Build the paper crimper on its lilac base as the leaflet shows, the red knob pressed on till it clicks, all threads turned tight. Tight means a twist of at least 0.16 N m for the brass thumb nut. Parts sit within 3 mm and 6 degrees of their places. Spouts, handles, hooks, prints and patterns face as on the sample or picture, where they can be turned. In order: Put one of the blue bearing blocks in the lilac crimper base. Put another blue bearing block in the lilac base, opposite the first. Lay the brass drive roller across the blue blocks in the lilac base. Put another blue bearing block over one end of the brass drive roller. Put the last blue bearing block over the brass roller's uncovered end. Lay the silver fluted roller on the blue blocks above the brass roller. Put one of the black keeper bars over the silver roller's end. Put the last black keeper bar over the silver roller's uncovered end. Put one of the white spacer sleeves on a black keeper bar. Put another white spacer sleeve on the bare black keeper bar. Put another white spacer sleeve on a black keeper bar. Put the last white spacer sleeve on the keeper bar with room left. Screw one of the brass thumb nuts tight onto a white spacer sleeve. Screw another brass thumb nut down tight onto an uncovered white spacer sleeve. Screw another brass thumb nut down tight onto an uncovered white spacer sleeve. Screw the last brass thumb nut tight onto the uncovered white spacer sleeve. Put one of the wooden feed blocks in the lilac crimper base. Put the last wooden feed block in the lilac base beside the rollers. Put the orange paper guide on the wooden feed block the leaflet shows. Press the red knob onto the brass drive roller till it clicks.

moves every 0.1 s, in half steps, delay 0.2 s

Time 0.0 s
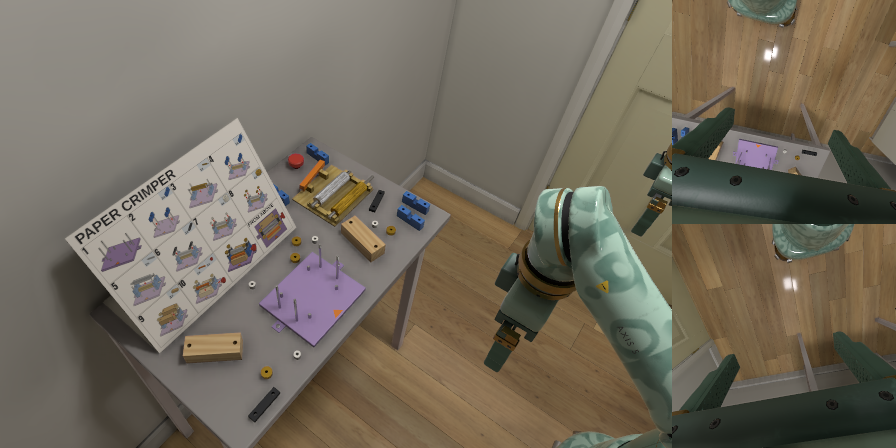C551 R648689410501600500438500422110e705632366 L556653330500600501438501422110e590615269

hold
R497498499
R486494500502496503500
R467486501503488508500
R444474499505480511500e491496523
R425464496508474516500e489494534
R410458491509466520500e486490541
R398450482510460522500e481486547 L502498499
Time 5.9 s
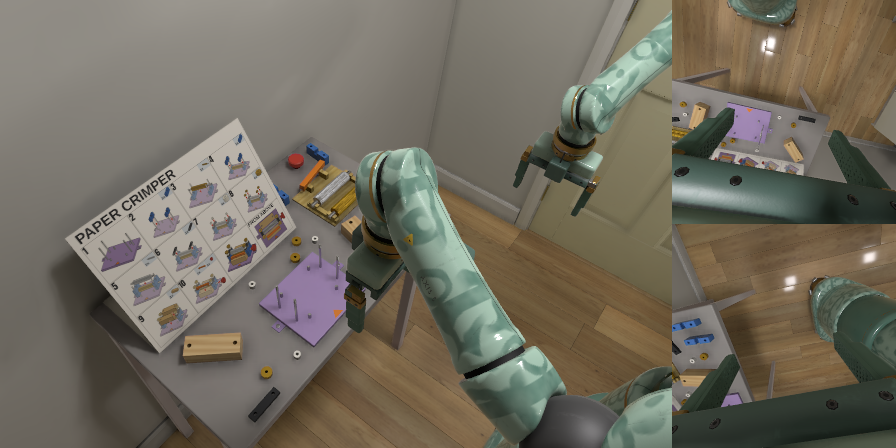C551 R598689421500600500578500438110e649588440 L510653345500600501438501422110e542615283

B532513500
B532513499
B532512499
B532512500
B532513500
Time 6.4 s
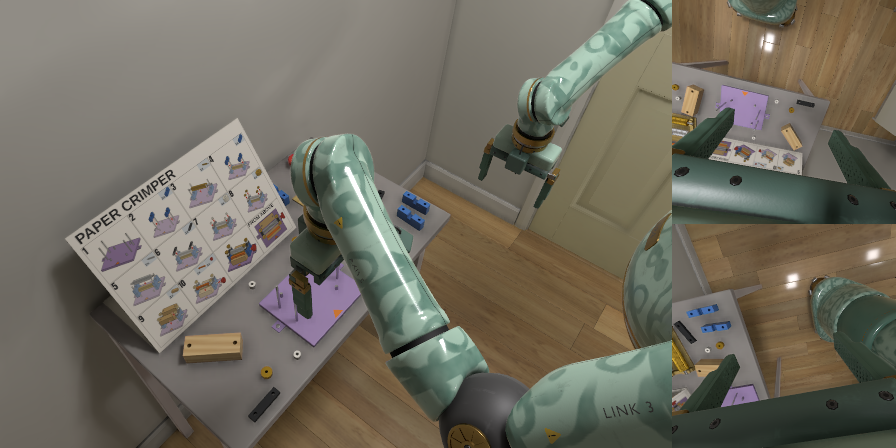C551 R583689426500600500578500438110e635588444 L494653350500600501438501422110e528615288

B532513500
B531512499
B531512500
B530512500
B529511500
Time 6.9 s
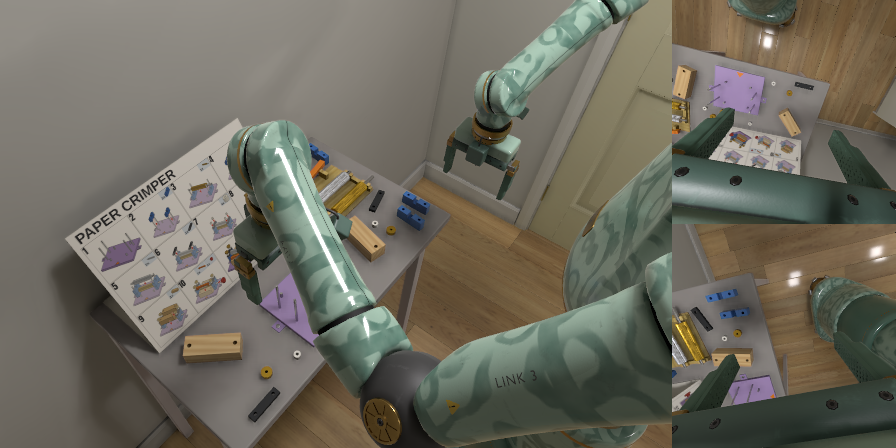C551 R564689432500600500578500438110e615588451 L476653355500600501437501422110e508615294

B529511499
B528511499
B527511500
B526510500
B525510500
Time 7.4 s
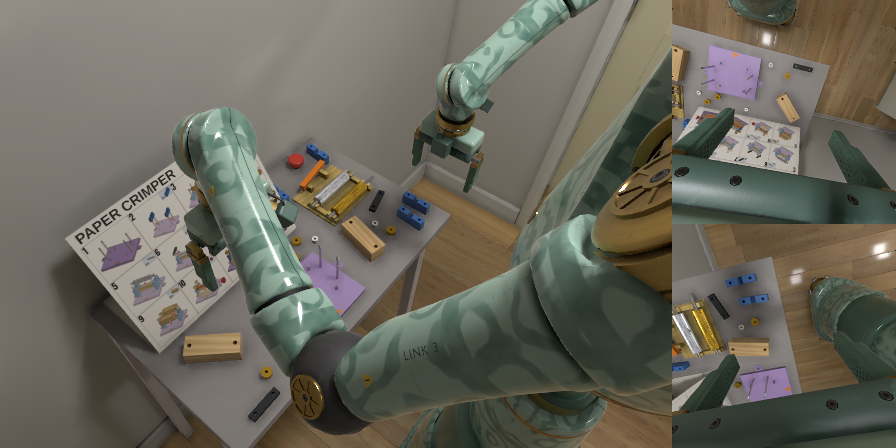C551 R550689436500600500578500437110e603588455 L462653360500600501437501422110e495615298

B524509500
B523509500
B521508499
B520508499
B519507500
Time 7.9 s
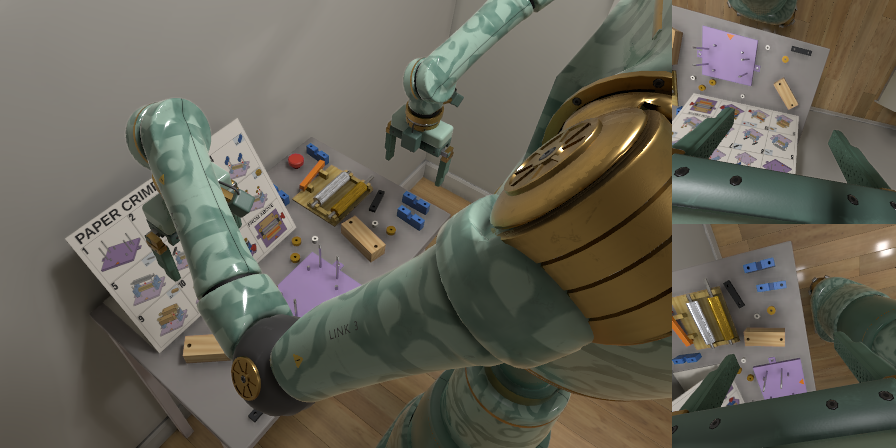C551 R536689441500600500578500437110e588588459 L447653365500600501437501422110e480615303

B517507500
B515506500
B514506500
B513505500
B511504500
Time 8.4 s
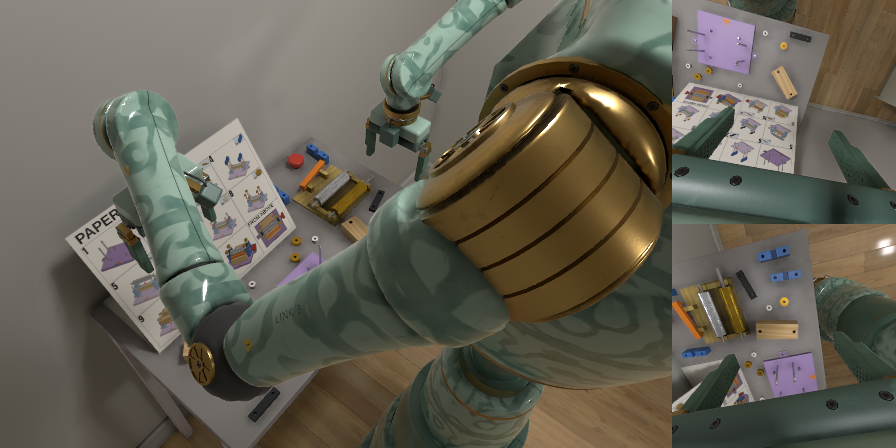C551 R526689444500600500578500437110e579588462 L438653368500600501437501422110e471615306

B509503500
B507503500
B505503500
B504502500
hold
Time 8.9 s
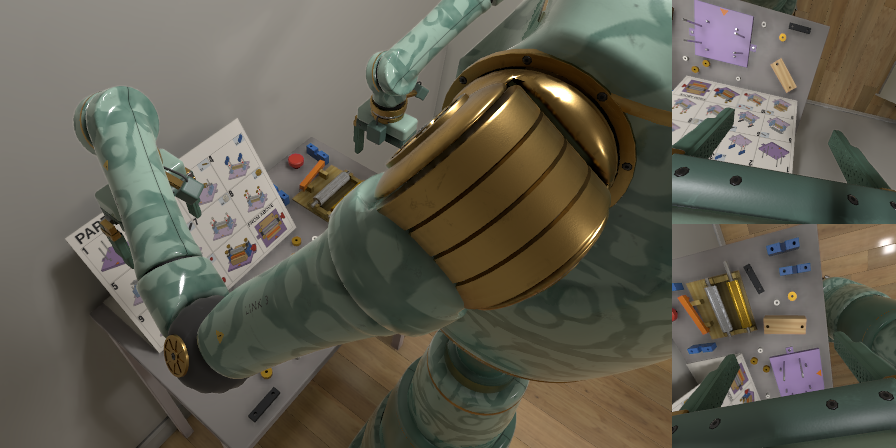C551 R521689445500600500578500437110e574588464 L433653369500600501437501422110e466615307

hold
hold
hold
hold
hold
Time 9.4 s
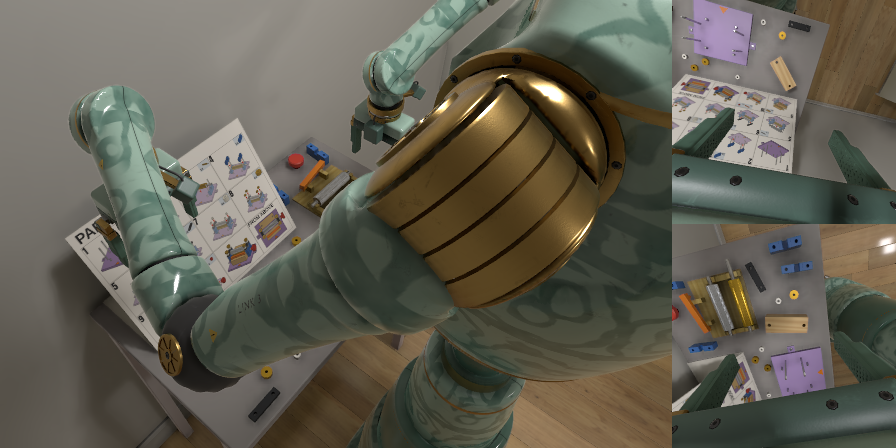C551 R521689445500600500578500437110e574588464 L432653369500600501437501422110e466615307

hold
hold
hold
L509498496500516500500
L516500492500534500500
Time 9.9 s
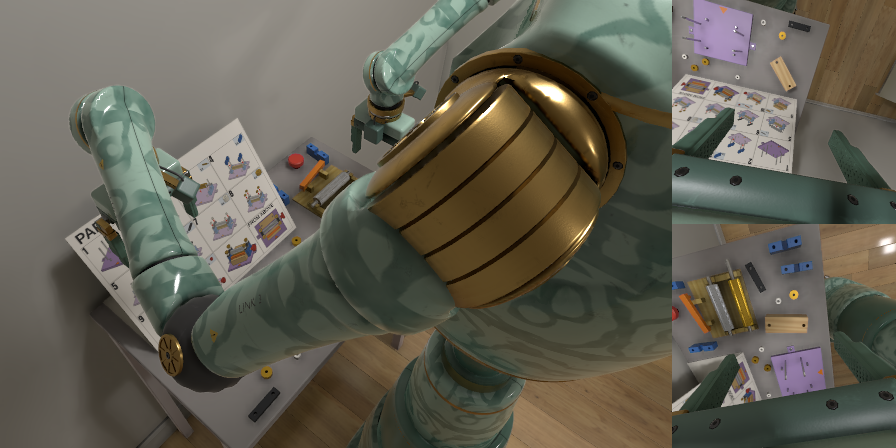C551 R521689445500600500578500437110e574588464 L432653369500600501437501422110e466615307

L523500487500552500500
L529500485500564500500
L533500485500572500500e510508476
L535500484500574500500e511510478
L535498484500574500500e510508476
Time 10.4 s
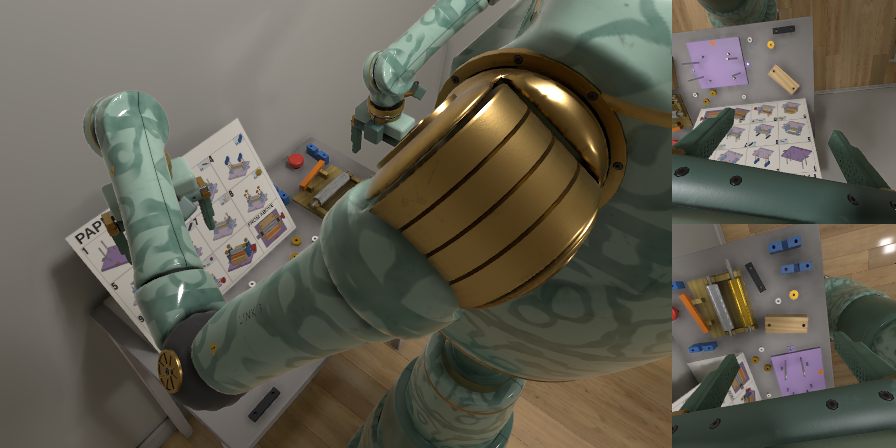C551 R521689445500600500578500437110e574588464 L438653366500600501408501460110e467616302

L535498484500574500500e497498471
L534500482499574498500e490490468
L532500483499572498500e495494472
L532500483500570500500e504502478
L532500486500566500500e509506482
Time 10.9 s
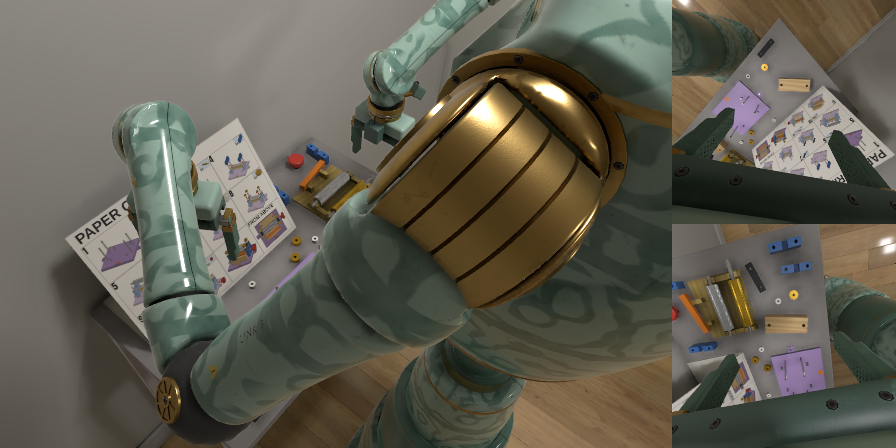C551 R521689445500600500578500437110e574588464 L447653362501600501403500525110e467616295

L525500488500554500500e508504487
L517500493500538500500e506502491
L509500496499518498500e502502496
hold
L500498500500500500500
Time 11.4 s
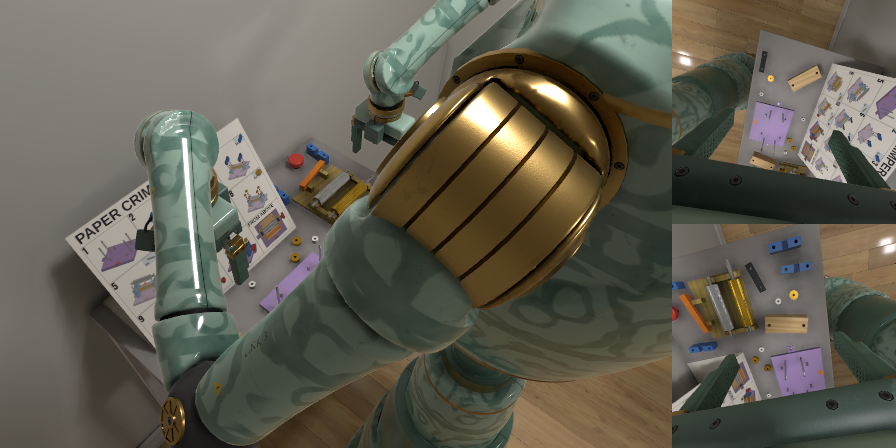C551 R521689445500600500578500437110e574588464 L453653359501600501422500563110e469617291

hold
hold
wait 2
R500498500e502502503 Le493502500
Re503504505
Re503506505 Le487506499
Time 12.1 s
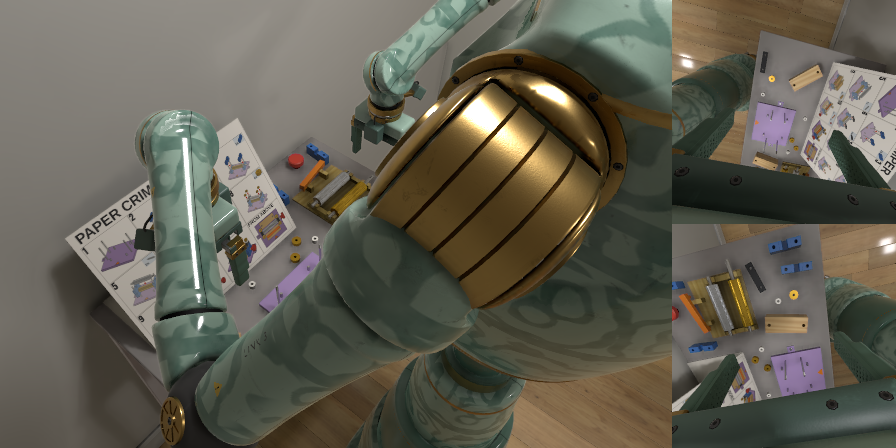C551 R521689445500600500578500437110e574588464 L453653360501600501422500563110e469617291

Re504506507 Le487504499
Re504508507 L500498500e483506500
Re506510508 Le480506499
Re506510508 L500498500e479508497
Re506512508 Le477506499
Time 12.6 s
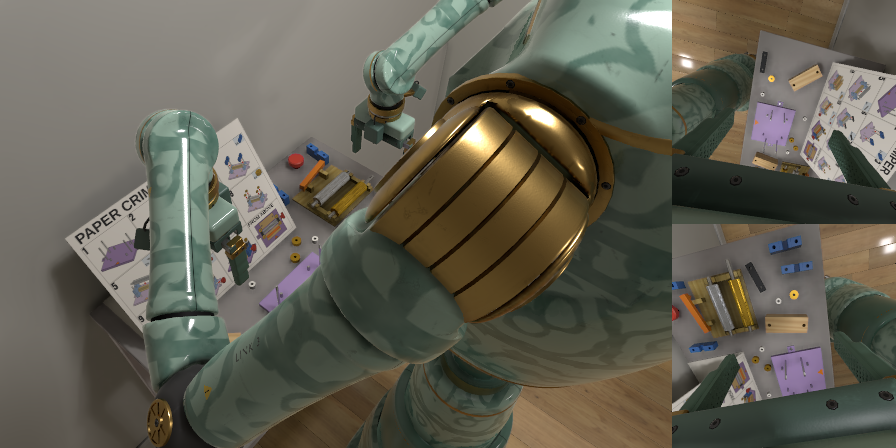C551 R521689445500600500578500437110e575590466 L453653360500600501422500563110e465619291

R502498499e507512510 Le474506498
Re507514510 Le473506499
Re507516510 Le473506499
Re507516510 L500498500e471506500
Re507516510 Le471506500
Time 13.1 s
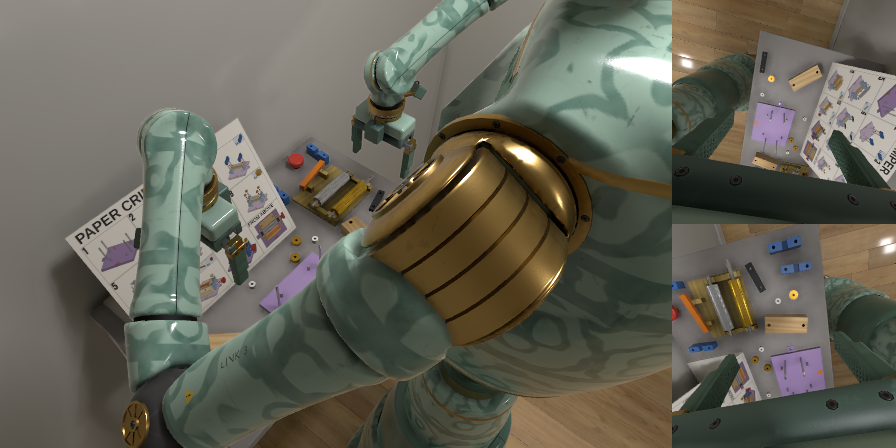C551 R521688445500600500578500437110e577594468 L453653360500600501422500563110e458621291

Re507518510 L500498500e471506500
Re508518509 Le471504500
Re508518509 Le472504502
Re506518508 Le474504501
Re506518508 Le475504502
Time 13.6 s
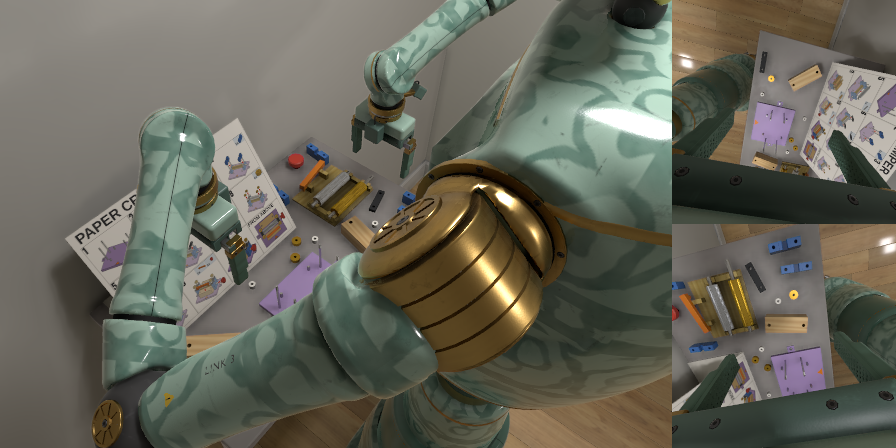C551 R521688445500600500578500437110e579598470 L452652359500600501422500563110e451622291

Re507518507 L500498500e475504502
Re507520507 L501498502502500499500e478504503
Re507518507 Le479504502
Re504518507 Le481504503
Re504518507 Le481504503
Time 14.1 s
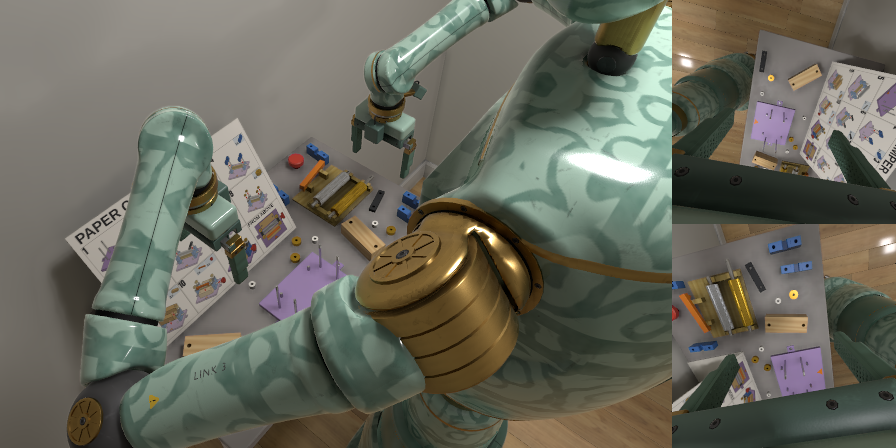C551 R521688445500600500578500437110e580602472 L453652360501600501422500563110e446623291

Re504520507 Le482504505
Re506520506 Le482504505
Re506520506 Le482504505
Re506522506 Le485504506
Re503520505 Le486504505
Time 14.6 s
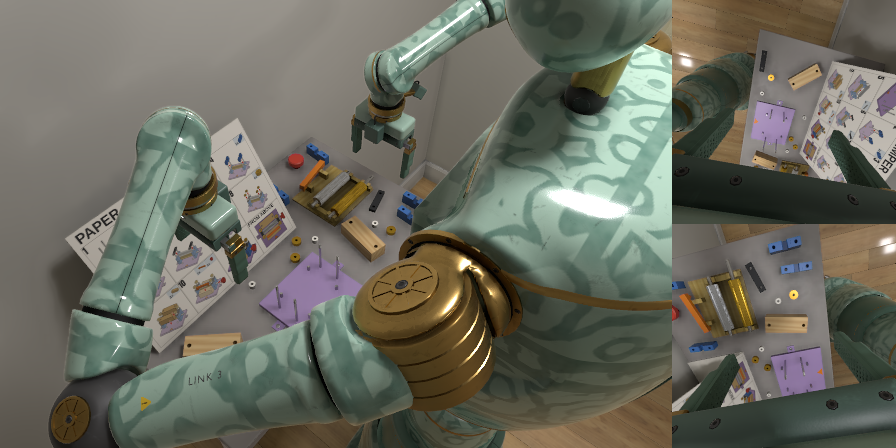C551 R521688445500600500578500437110e582607474 L452652360501600501422500563110e441624292

Re503518505 Le486504505
Re503520505 Le487506506
Re503520505 Le487506506
Re503522505 L501498502e487504506
R503500501e503522505 Le489504505
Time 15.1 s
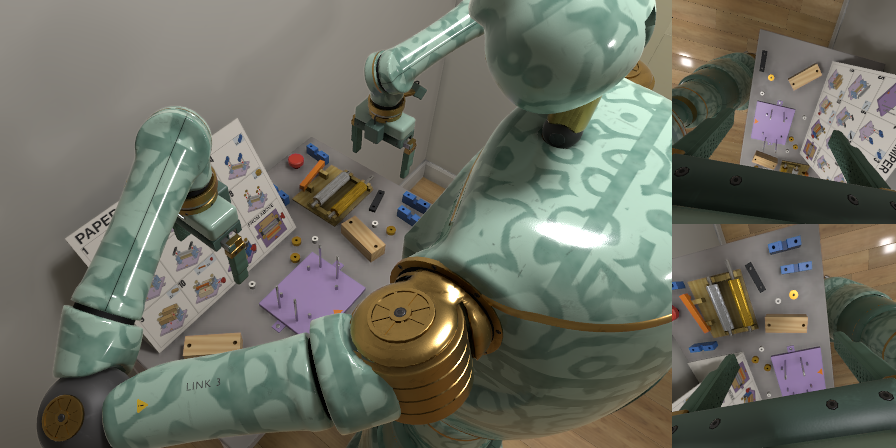C551 R521688445500600500578500437110e583613475 L452652359501600501422500563110e436626294

Re503520505 Le491506504
Re502520503 Le491506504
Re501522504 L502500499e491506504
Re501520504 Le492506503
R500502500e499516503 Le495506503
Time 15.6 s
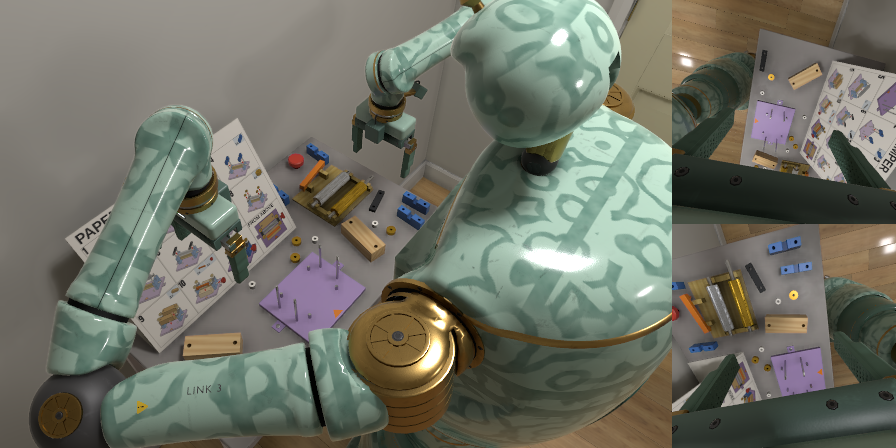C551 R521688445500600500578500437110e585619477 L453653359501600501422500563110e434627295

Re499512503 Le496502501
Re499512503 Le496496498
hold
Re498510501 Le499492496
Re498510501 Le500490493
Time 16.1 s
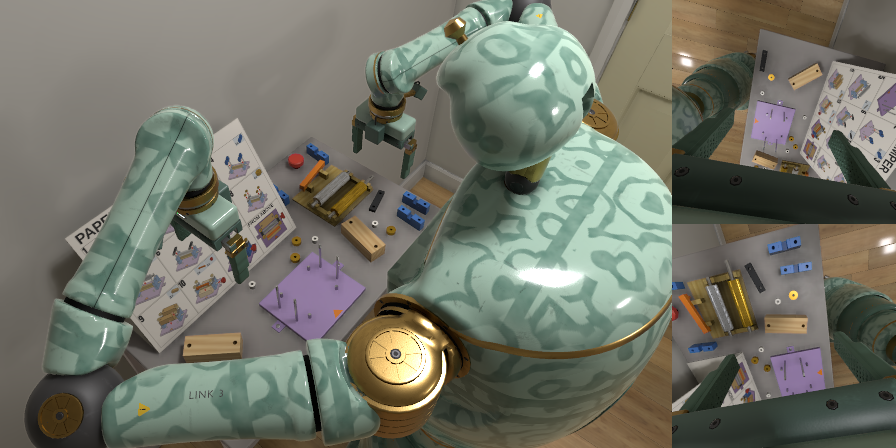C551 R521689445500600500578500437110e585622477 L453653359501600501422500563110e433627296

L502502499
Re498506501 Le501496497
hold
hold
hold
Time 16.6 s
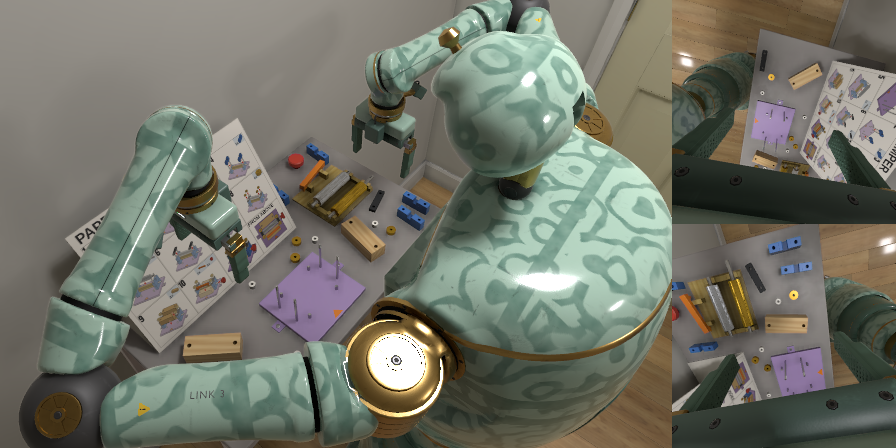C551 R521689445500600500578500437110e585624478 L453653359501600500422500563110e433625295

hold
R502482499 L502500499
R502462499 L502500496e502492492
R501438497
R501422497
R501410497
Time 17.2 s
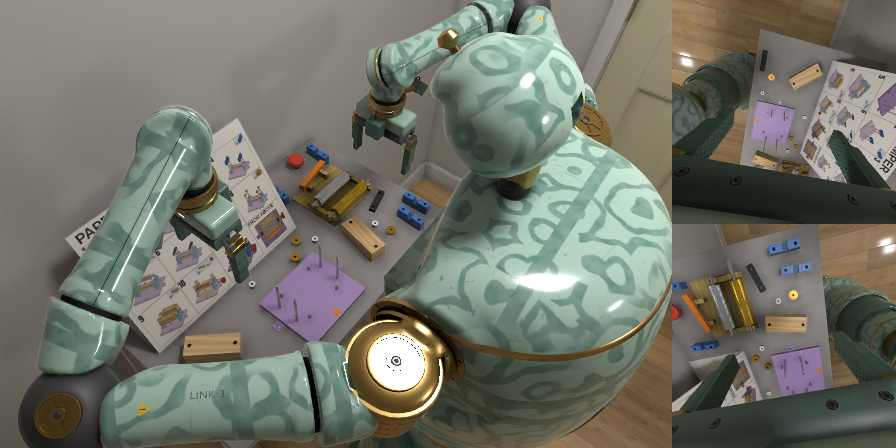C551 R521683445500600500578500437110e586620477 L453653359501600500422500563110e433624294

R501408497
R501412497
R501422497
R502440499
R500460500
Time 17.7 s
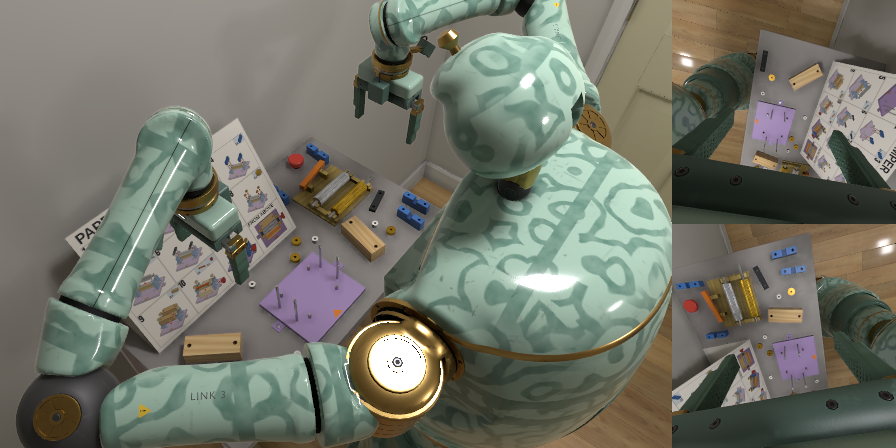C551 R521660445500600500578500437110e587608474 L453653359501600500422500563110e433624294

R500480500
hold
hold
hold
R500504500e500502500 L500504500e501496497
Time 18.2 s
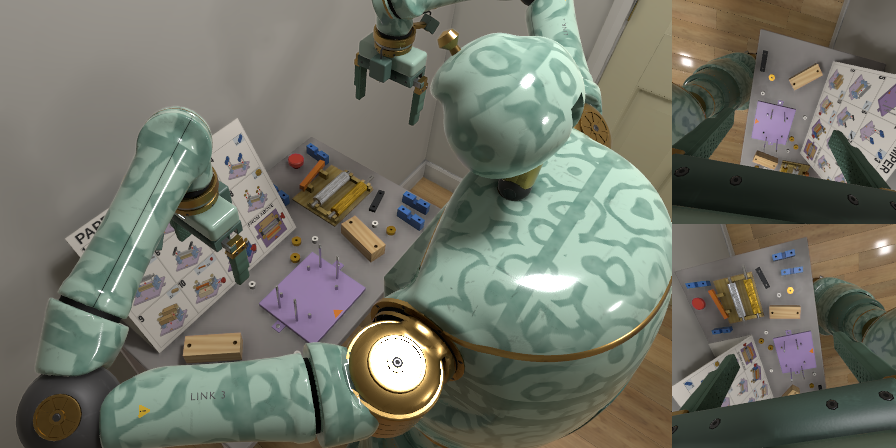C551 R521653445500600500578500437110e587605473 L453653359501600500422500563110e433624294

R500516500e497518502 L500516500e503492491
R500532500499502498500e494538506 L500532500e502500489
R498546501e494552509 L498546501e500514490
R499556503e493558512 L498556501e499526491
R500556500e493556512 L500556500e496530493
R502546499e495548511 L502544499e498530497
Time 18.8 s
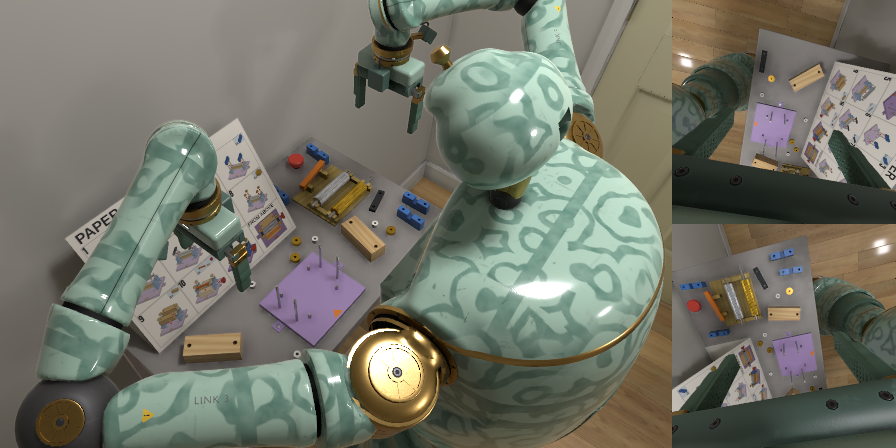C551 R520661445501600499577499437110e586615475 L452661359501600500422500563110e433626292

R502538499e496542508 L502536499e496528498
R502536499e496542508 L500536500e494528499
R500534500e496540508 L500534500e494526499
R502532499e497536507 L502532499e496524498
R503526498e497534507 L503526498e497522499
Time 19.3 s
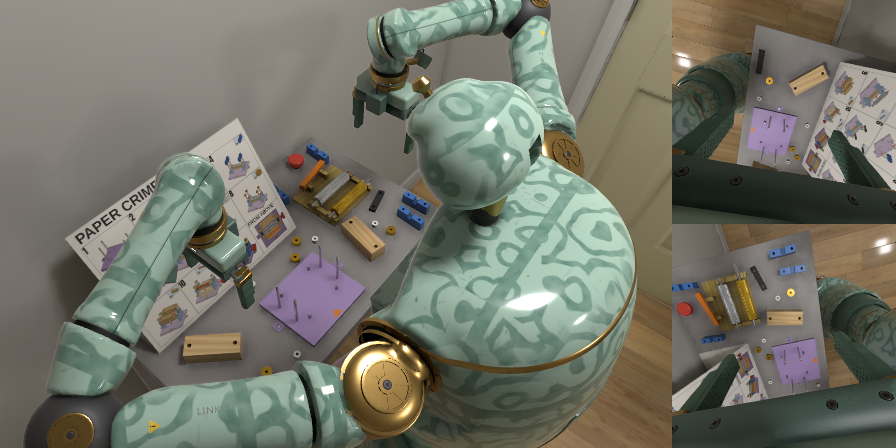C551 R521672445501600499577499437110e585625477 L452671359501600500422500563110e432632291

Re498524504 Le499512498
R502502499501500502500
L502498499
hold
hold
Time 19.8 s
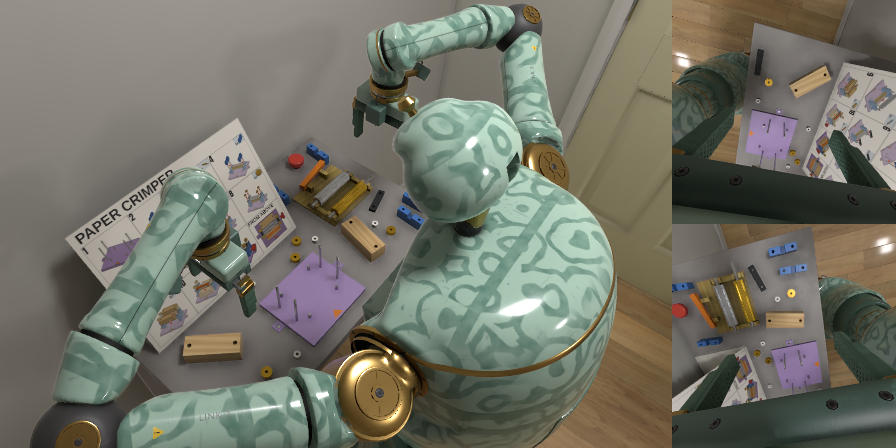C551 R521677445500600500577500437110e585632478 L452676359501600500422500563110e432636291

R510522508 L504518495502512499500
R521546517 L508538487501528497500
R534572525 L511560481501544494500
R541588532500498500477 L513574477500554493500
R546596536 L516584474499562491500
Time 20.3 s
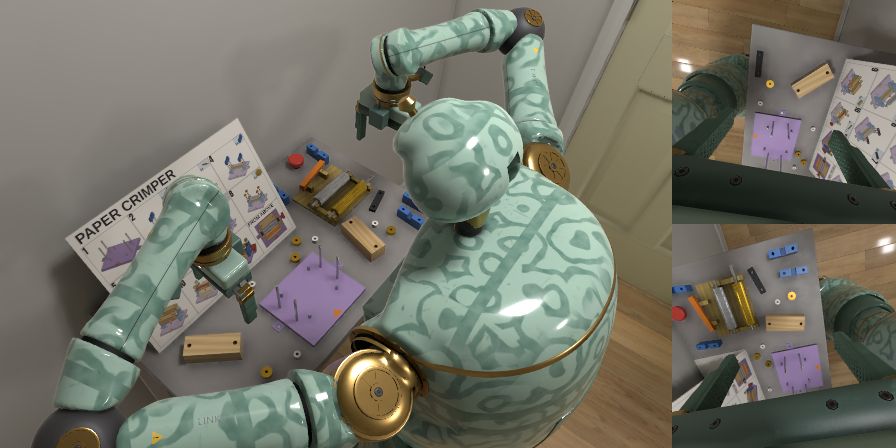C551 R524683447500600500577500437110e590638479 L454682357502600501431501573110e431642288

R547598538 L518586473500564490477
R549600537 L517588472502564492500
R548600535 L516588470502564492500
R546598536 L516588470502566492500
R547598538 L514588471502566492500
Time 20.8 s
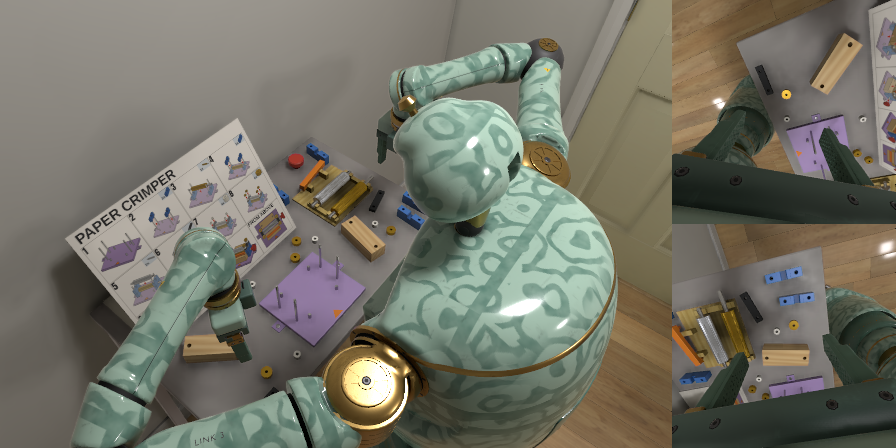C551 R534707456500600499578500437087e603652479 L457702351510600498475504597087e431656283

R546594536502502499500 L514588471499564491500
R542588534 L514584471500564493500
R532570526 L515582473502562492500
R524548518 L514574474502556492500
R513524508 L510558479501544494500
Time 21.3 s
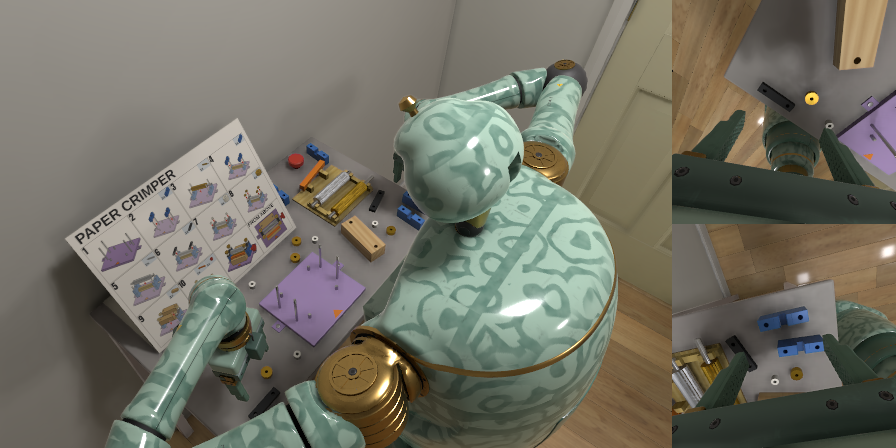C551 R547734466501600500577499437087e617661473 L462727343516598491539502592087e435672278

R505508504 L507540486501530497500
L503520493500516500500
hold
L500498500500500500500
hold
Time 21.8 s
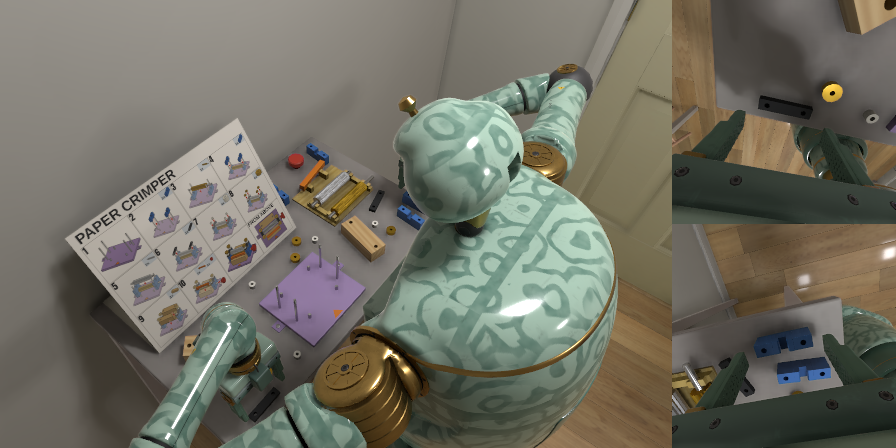C551 R550739468501600500577500437087e618661473 L464738340516598487564500577087e436677277

R500502500
R499514498
R498528497
R498532497
R500528500
